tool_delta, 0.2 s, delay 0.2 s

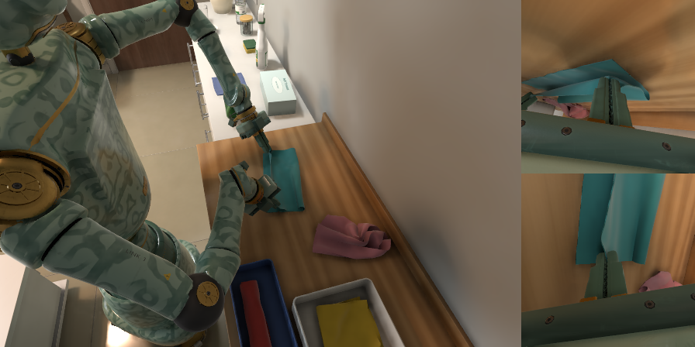R 35 732 498, 49 82 28, 72 -57 40, 2. L 15 735 730, 48 76 -45, 68 1 74, 2. Base. Camera 767, -1 77 64, 100 1 0

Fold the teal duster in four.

R500499500500500500498 L502499501500501500498 B500500500
